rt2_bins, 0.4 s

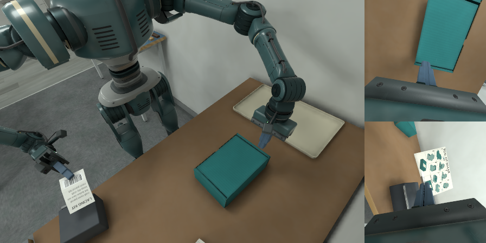R 228 -377 941, 94 26 -21, 22 -4 97, 0. L 573 159 929, 0 -17 -98, -100 1 -1, 0. Base. Camera 703 -227 1459, -56 37 -74, 64 76 -11

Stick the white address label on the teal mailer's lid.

0 172 202 129 128 127 136 255 128 128 128 128 128 128 255 128 128 128
